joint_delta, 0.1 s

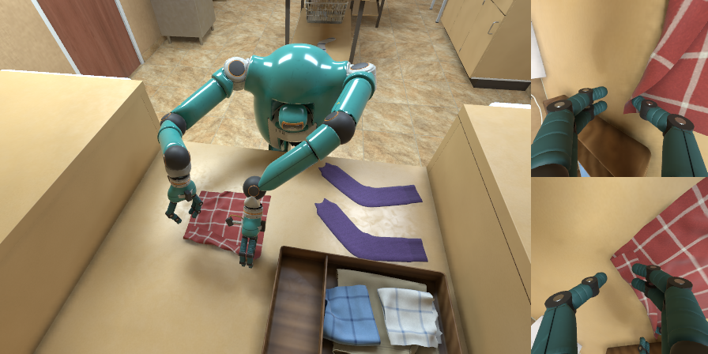R joints 71 52 -33 86 59 -103 -110, 595 -284 99, 23 -7 -97, -80 56 -23, 34, tips 0 -26 145, 12 25 147, -12 25 147. L joints 114 16 -110 60 -104 51 -98, 673 -48 40, 60 1 -80, -80 0 -60, 34, tips 0 26 145, 12 -25 147, -12 -25 147. Torso joints 459. Base. Camera 1010 120 878, -62 -17 -77, -22 98 -5

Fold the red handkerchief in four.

R500500500500500500500501t500500500i500500500m500501500 L505500522471543517442499t500500500i500500500m500500500 B500500500
